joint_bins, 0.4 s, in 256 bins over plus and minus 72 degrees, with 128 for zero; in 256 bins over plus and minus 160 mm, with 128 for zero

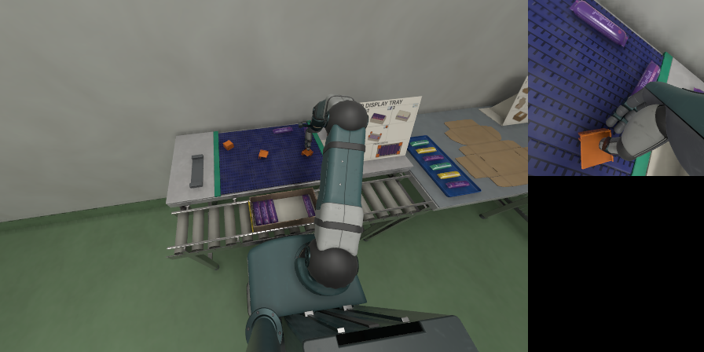R joints 16 54 74 41 -5, 653 -157 897, -42 7 -90, 89 -18 -43, 18, tips 15 30 125, 22 63 125, 4 63 125. Torso joints 670. Base. Head -7 56. Camera 11 165 1610, 56 -7 -83, -12 -99 0

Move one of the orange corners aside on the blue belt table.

128 129 129 126 128 48 128 128 128 128 128 128 128 128 128 128 128 128 128 128 128
